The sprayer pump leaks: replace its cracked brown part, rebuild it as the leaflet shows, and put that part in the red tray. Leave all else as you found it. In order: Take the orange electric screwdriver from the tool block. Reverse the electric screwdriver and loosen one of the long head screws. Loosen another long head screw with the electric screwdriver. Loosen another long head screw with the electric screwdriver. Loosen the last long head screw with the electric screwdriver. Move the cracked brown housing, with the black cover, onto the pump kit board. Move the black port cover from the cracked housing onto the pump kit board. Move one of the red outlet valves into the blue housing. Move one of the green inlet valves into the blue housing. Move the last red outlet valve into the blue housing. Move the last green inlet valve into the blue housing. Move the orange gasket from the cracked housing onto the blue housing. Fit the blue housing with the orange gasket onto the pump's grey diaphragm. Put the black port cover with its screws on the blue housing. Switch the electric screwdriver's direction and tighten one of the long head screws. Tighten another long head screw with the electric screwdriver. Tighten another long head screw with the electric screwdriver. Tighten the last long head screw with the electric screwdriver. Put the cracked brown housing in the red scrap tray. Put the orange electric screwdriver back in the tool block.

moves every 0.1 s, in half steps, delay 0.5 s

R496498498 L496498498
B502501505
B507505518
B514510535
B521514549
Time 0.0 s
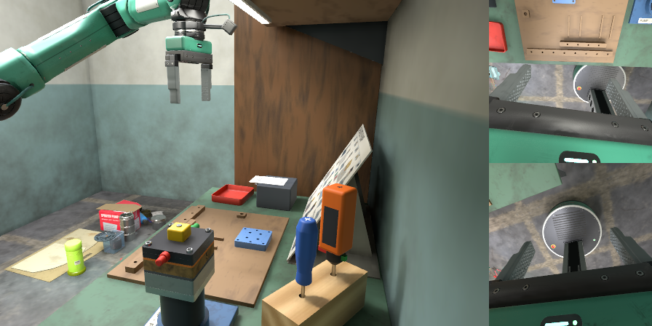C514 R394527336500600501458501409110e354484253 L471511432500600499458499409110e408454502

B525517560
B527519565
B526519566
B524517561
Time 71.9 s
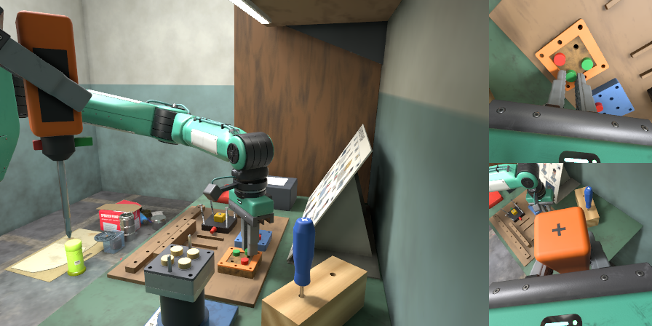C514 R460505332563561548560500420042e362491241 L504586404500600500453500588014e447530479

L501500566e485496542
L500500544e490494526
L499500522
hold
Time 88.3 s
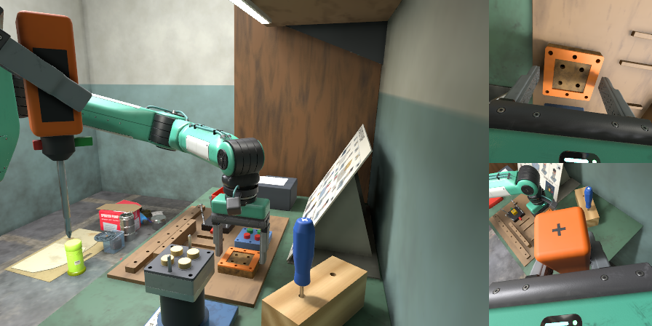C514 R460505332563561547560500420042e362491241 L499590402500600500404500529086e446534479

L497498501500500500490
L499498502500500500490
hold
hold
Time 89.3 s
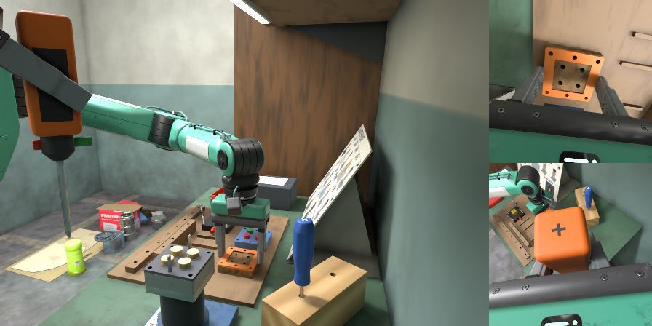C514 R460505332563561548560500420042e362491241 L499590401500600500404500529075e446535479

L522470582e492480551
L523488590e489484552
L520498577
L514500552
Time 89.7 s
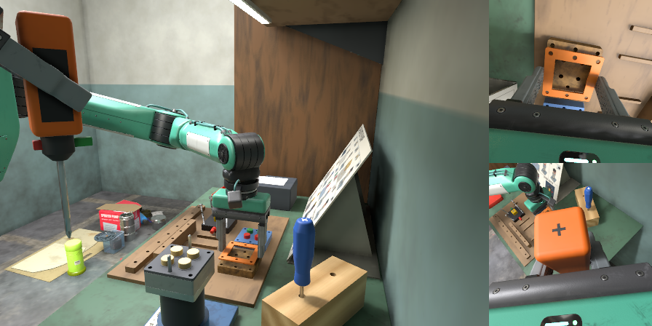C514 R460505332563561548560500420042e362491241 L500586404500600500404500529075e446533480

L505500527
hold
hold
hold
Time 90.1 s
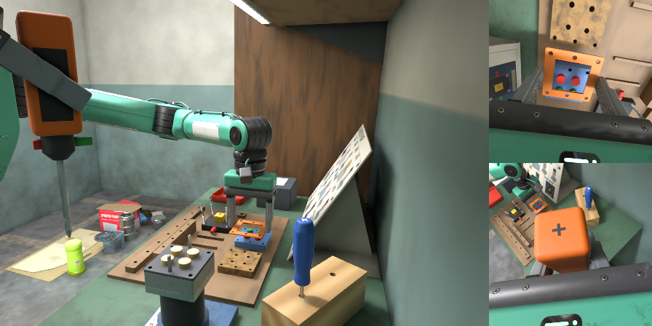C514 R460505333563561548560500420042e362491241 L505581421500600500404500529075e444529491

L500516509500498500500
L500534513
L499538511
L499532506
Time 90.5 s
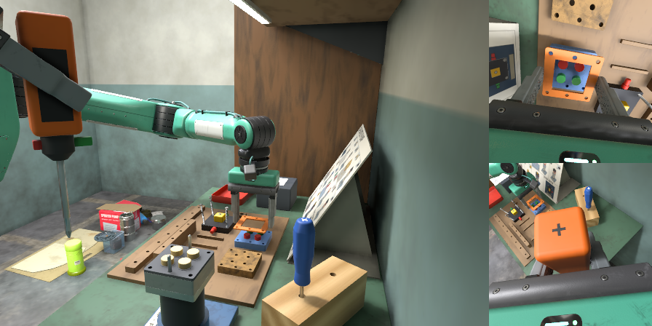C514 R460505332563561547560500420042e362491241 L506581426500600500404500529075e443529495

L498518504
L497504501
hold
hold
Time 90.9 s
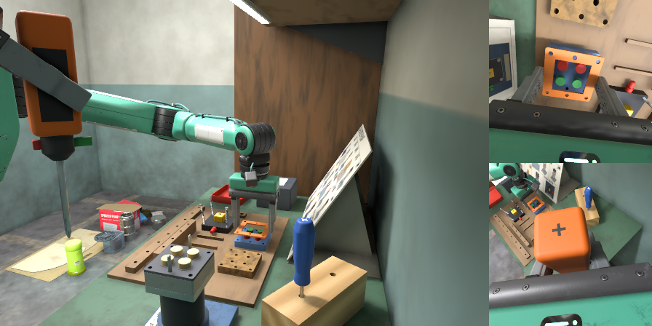C514 R460505332563561547560500420042e362491241 L507586427500600500404500528075e443531496

L499500502500500500511
hold
hold
hold
hold
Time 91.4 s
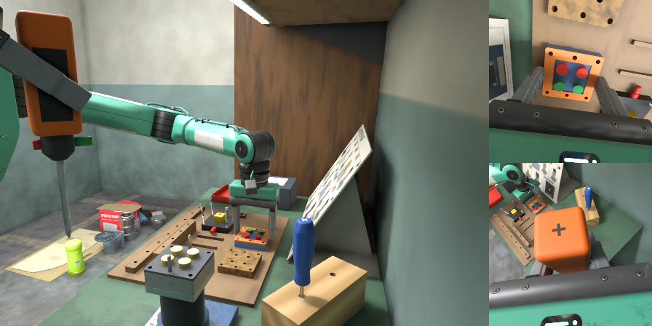C514 R460505332563561548560500420042e362491241 L507590428500600500404500528075e442533495

hold
L497508503
L497520503
L497516503
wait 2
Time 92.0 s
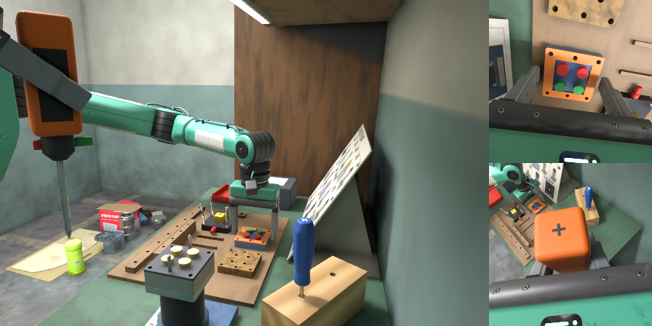C514 R460505332563561548560500420042e362491241 L507590428500600500404500528086e442533495

L498498504498500499460
L498498504500500500460
L497498501500500500460
L497498501500500500490
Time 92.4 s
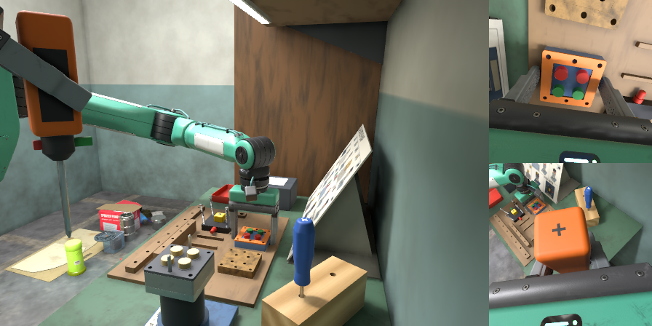C514 R460505332563561547560500420042e362491241 L507593428500600500404500528086e442535495

L499498502500500500490
L499498502500500500490
hold
hold
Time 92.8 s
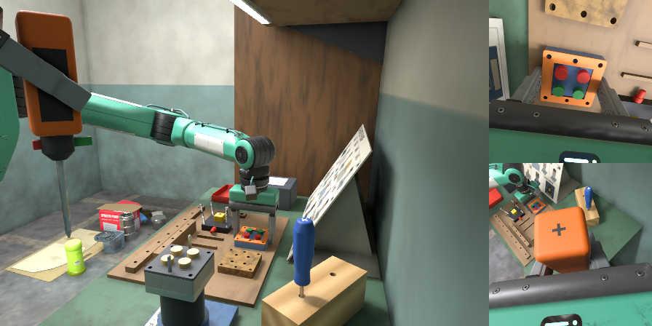C514 R460505332563561547560500420042e362491241 L507593428500600500404500528075e442535495

hold
L497498503
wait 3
L498482499
L497464497
L494450484
L489448471
L487446457e514476474
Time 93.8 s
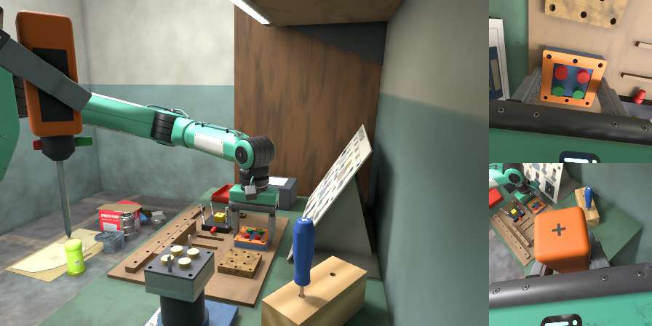C514 R460505332563561547560500420042e362491241 L507593428500600500404500528075e442535495

L484444444e518470464
L480440434e518474455
L478438428e520474447
L478438424
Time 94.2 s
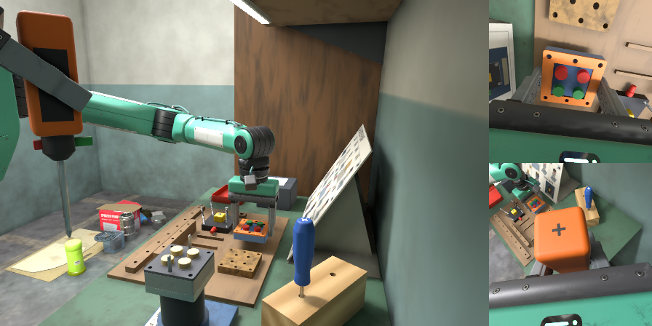C514 R460505332563561547560500420042e362491241 L506586425500600500404500528075e442532495

L477440421
L475440420
L472442421
L472444421
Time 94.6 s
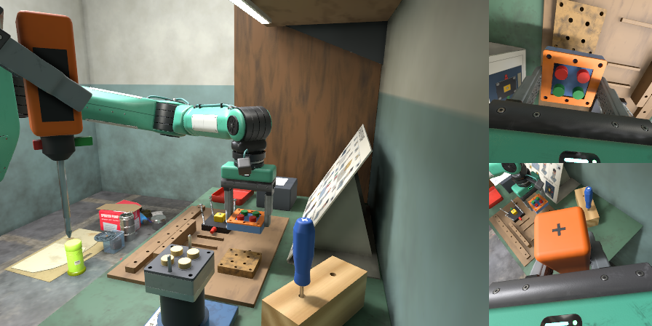C514 R460505332563561547560500420042e362491241 L503573412500600500404500528075e446527488

L470446421
L469448418498502499500
L467452419
L461460416e497472424
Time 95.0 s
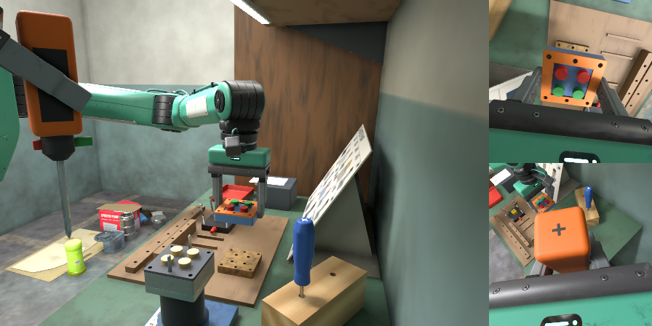C514 R460505332563561547560500420042e362492241 L498561395500600500404500528075e449521476

L454472418e495476425
L451492425
L449510433
L459520450
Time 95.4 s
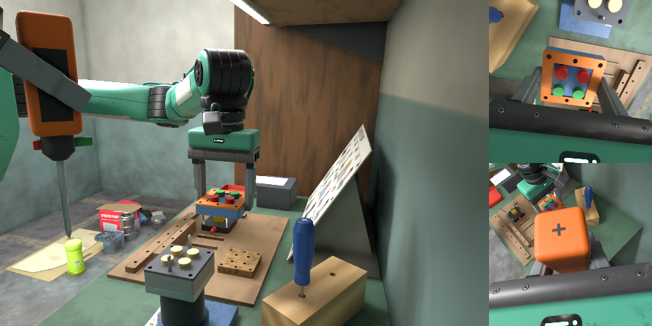C514 R460505332563561547560500420042e362491241 L492550377500600500404500529075e451515461

L472518470
L485508489498500499500
L494500499
hold
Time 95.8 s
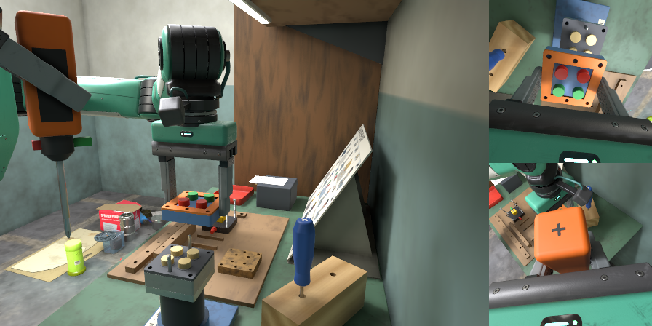C514 R460505332563561547560500420042e362491241 L482546359500600500404500529075e450511446

hold
L498514508
L500532513500498500500
L501540512
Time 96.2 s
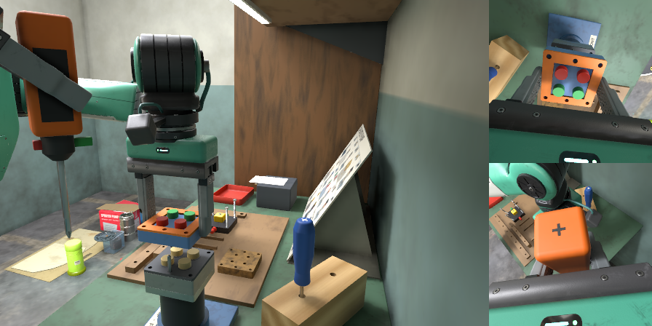C514 R460505332563561548560500420042e362491241 L477550353500600499404500529075e449514440

L499536506
L497532503
L497524503
L499512502
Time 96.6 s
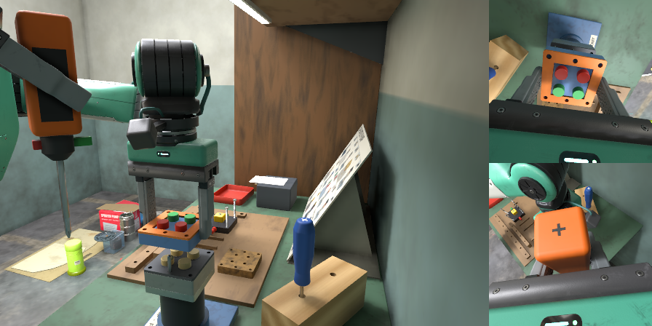C514 R460505332563561548560500420042e362491241 L477552354500600499404500529075e449514441

hold
hold
L497500503501500498515
hold
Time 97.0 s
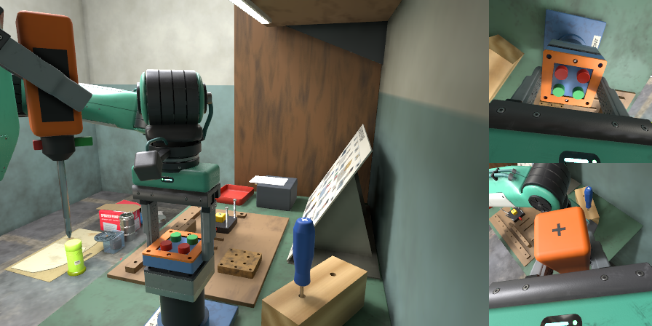C514 R460505332563561547560500420042e362491241 L478560354500600499404500528075e449520442

hold
hold
hold
hold
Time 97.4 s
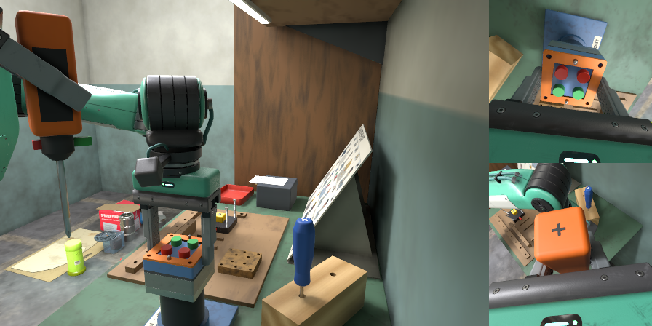C514 R460505332563561547560500420042e362491241 L478561354500600500404500528076e448520442

hold
hold
L498498504
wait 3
L497478503
L498456504500500500497e502472495
L498442508e503466497
L501442518e504472506
L507450543497500501500e508480530
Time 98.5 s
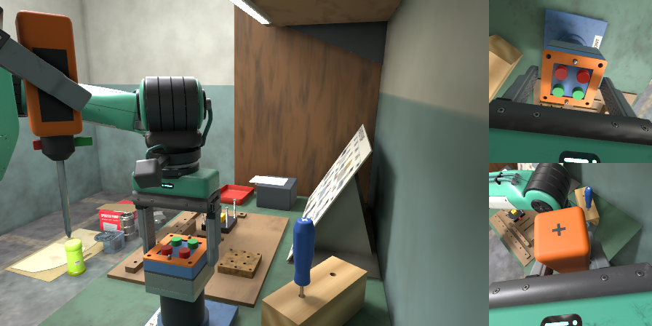C514 R460505332563561548560500420042e362491241 L478562355500600500404500528090e448521442

L515462568e510480560
L518480590497500501500e510476584
L518494600497500501500e507488591
L516502604497500501500e501502595
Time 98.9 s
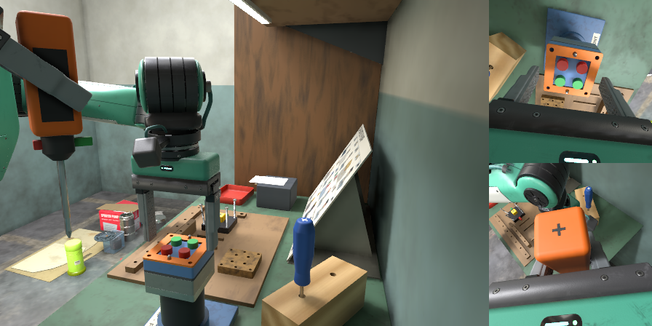C514 R460505332563561548560500420042e362491241 L478554355500600500404500528087e449516442

L514508603
L512508604499500502500
L509508605499500502500
L507506604
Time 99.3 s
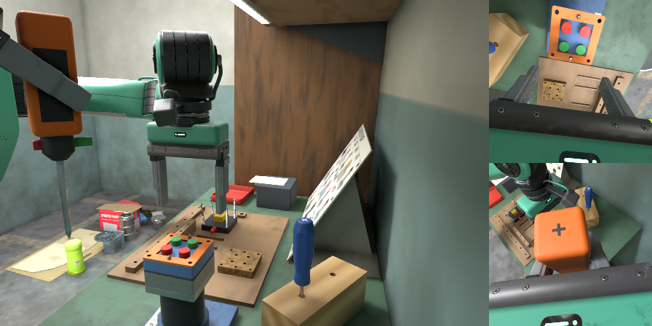C514 R460505332563561548560500420042e362491241 L481546368500600499404501528087e451511455

L505508605
L500510606e472508586
L498512607e469506583
L497520604502502501500e466508579
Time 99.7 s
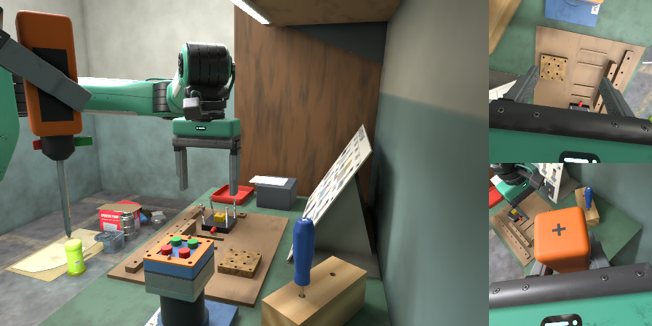C514 R460505332563561548560500420042e362491241 L485548390500600497404501528087e450513477

L496532601e465512572
L495542597503500499500
L494552590504500500500
L491562577
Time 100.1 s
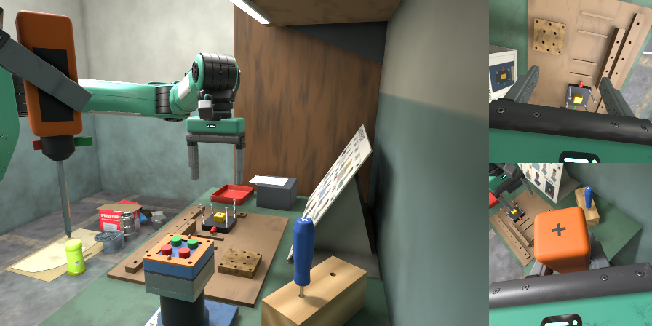C514 R460505332563561548560500420042e362491241 L486550413500600497404501528087e445515496

L492564565503500499500
L494552548
L495536531
L496518514
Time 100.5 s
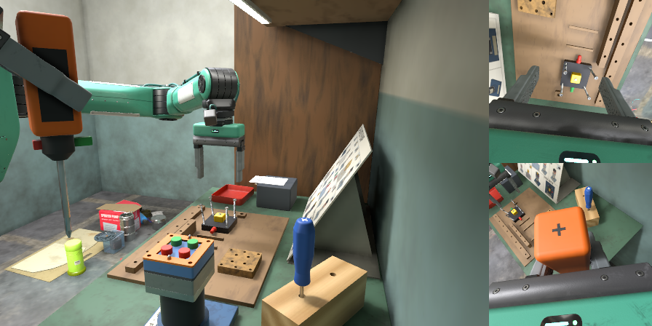C514 R460505332563561548560500420042e362492241 L486557435500600498404500529087e436518514

hold
hold
hold
hold
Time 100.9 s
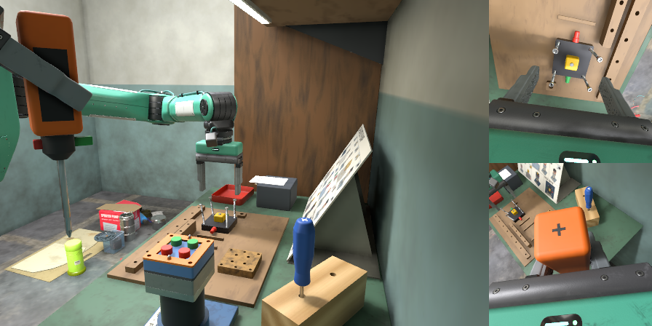C514 R460505333563561547560500420042e362492241 L485570449500600500404500529087e429523523

L497516501
L498534499
L498548499500502500500
L498554499
L496554500
